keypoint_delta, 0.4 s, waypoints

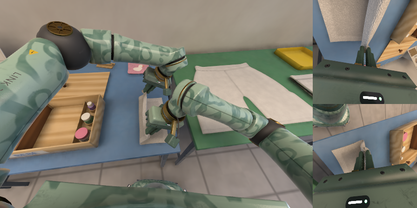R -23 387 158, -51 86 -6, -85 -52 -9, 6. L -45 390 365, -51 85 12, -86 -50 -9, 7. Base. Head 4 54. Camera 486, 0 81 59, 100 0 0

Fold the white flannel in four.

R538522505475486496485487497 L538523498486486509476485509 B500500500 E499500
